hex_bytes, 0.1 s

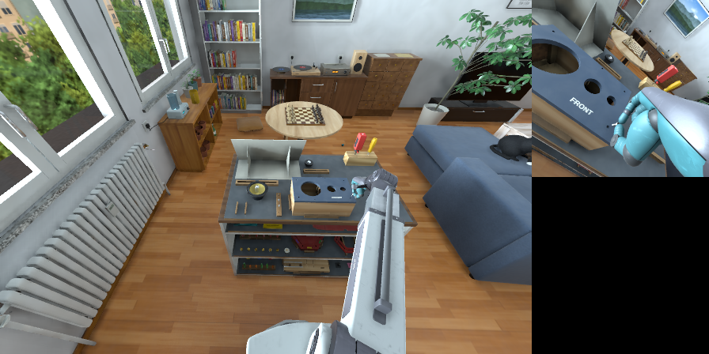R 424 706 624, 1 100 -2, 3 2 100, 0, tips 18 38 105, 20 54 102, 6 33 72, -8 29 66, -17 31 58. Base. Camera 879, 0 69 73, 100 0 0

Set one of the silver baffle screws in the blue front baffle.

800800800800800800FFF800800800800800800800800800800800800800800800800800800
